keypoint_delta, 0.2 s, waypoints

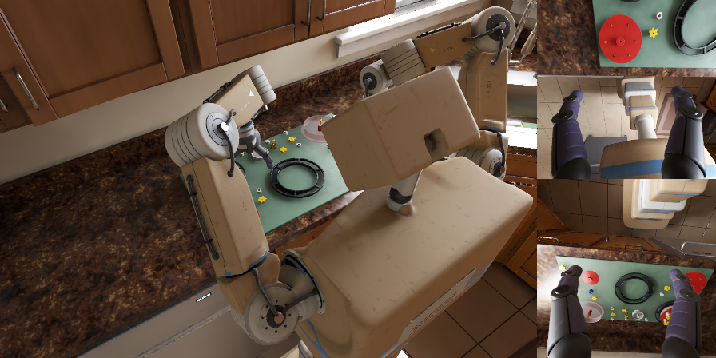R 237 647 741, 0 100 0, -83 0 -55, 126, tips 0 -74 146, 0 74 147. L -86 649 671, 0 100 0, 83 0 55, 126, tips 0 75 146, 0 -74 147. Base. Camera 917, -3 70 71, 100 4 0

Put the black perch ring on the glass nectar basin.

R501500500499500500499500500 L501500500499500500499500500 B497478568
